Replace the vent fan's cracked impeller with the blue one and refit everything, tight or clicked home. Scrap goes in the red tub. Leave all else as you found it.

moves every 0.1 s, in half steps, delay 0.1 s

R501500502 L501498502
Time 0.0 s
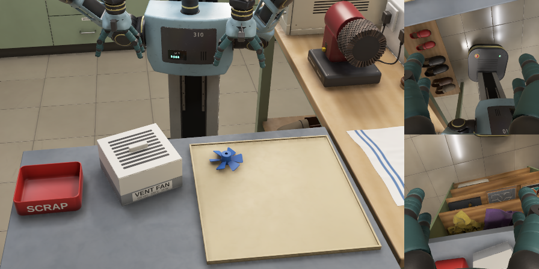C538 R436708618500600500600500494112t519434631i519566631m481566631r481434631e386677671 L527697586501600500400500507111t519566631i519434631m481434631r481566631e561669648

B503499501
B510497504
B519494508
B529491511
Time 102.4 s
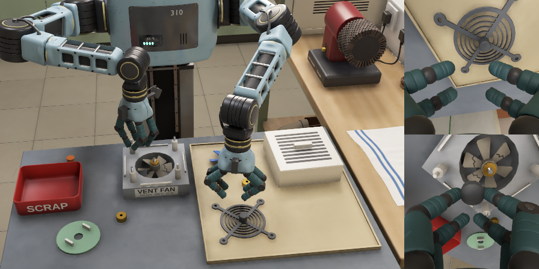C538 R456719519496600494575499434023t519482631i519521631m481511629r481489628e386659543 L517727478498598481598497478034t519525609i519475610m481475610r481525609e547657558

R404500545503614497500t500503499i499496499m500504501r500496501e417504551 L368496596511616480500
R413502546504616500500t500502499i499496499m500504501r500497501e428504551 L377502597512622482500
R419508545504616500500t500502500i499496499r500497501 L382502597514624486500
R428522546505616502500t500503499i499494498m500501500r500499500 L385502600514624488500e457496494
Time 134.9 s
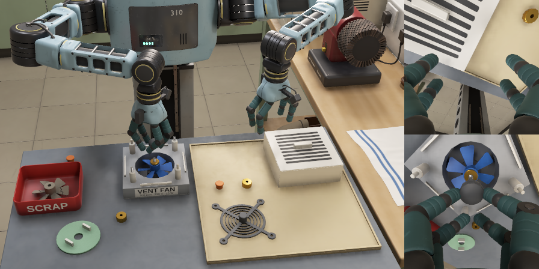C538 R467719515497600493588500452023t519481630i519520631m481510628r481490628e395661540 L546716538500600500416500445091t519555631i519447630m481447630r481553630e592656600

Li500492500m500492500
Lt500502500
hold
R498512501500492500500 L492494490500494500500t500489500i500512500m500512500r500488500
R497532499500480500500 L484484470498482501500t500488500
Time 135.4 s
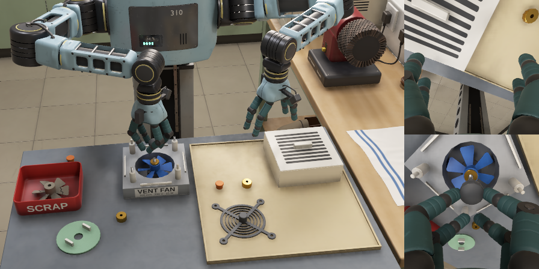C538 R467719515497600493588500452023t519481630i519520631m481510628r481490628e395661540 L546716538500600500416500445111t519566631i519434631m481434631r481566631e592656600

R497548499499478498500 L468482435496460501500t500490499i500511499m500511499r500489499
R497552499499484498500 L453486400495430504500t500490499i500511499m500510499r500490499
R496544501 L443492379494406507500t500489500i500512500m500511500r500489500
R496528501 L442496372491392510500t500488500i500513500m500512500r500488500e425476405
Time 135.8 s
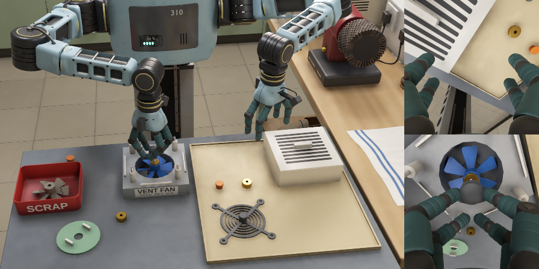C538 R467726515498600493592500462023t519481630i519520631m481510628r481490628e395664539 L542714528499600499430499429087t519552631i519448631m481448631r481552631e587653591

R497518503 L446498377491388510500t500488500i500513500m500512500r500488500
R499514503 L454496381492386512500t500489500i500512500m500512500r500488500
R499512503 L457496382493384514500t500488500i500512500m500512500r500488500
L460496380493384516500t500488500i500512500m500512500r500488500
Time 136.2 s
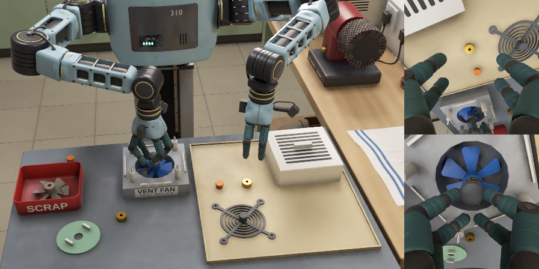C538 R467731515498600493593499463023t519481630i519520631m481510628r481490628e395666539 L533713506496600494489494401057t519536631i519463631m481462631r481539631e574650575

R499504503 L463508381494384517500t500495500i500505500m500511500r500489500
R499500503 L466526382494384517500t500495500i500505500m500505500r500495500
L473552396497392519500t500499500i500501500m500501500r500499500
L482580419496404517500t500495499i500507499m500505499r500495499
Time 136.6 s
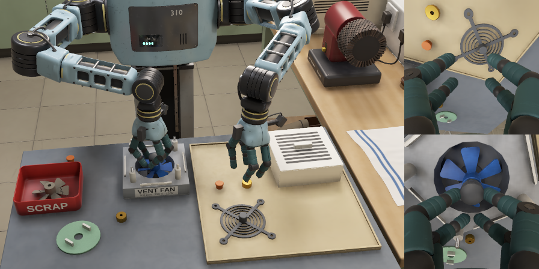C538 R467732515498600493593499463023t519481630i519520631m481510628r481490628e395666539 L526715485493599488556494417038t519527631i519472631m481474631r481527631e558653563

L490592448497428514500t500499500i500503500m500502500r500497500
L496588474497456508500t500496499i500505499m500505499r500494499
L500564489497480503500t500501500i500499500m500500501r500500501
L500536500t500501500m500499500r500501500
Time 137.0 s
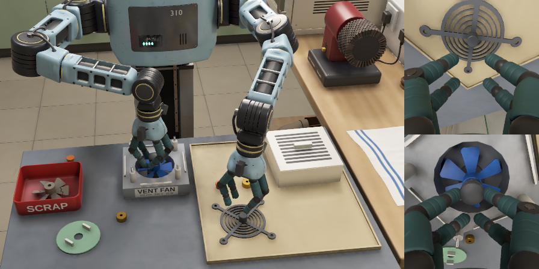C538 R467732515498600493593499463023t519481630i519520631m481510628r481490628e395666539 L523729473491598484588500452030t519523631i519477631m481477631r481523631e547664556

L501512502
hold
hold
hold
hold
